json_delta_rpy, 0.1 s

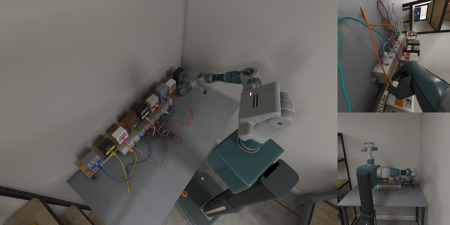R 657 -189 120, 68 19 -71, -27 96 0, 6, tips 15 32 124, 15 63 126, 6 43 74, -10 40 66, -21 39 60. Base. Camera 30 368 1119, 44 -33 -83, -60 -80 0

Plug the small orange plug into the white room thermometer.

{"arm": {"position": {"x": 0.8, "y": -0.8, "z": -0.1}, "rotation": {"roll": 0.5, "pitch": -1.0, "yaw": -0.5}, "grip": 0.07}}
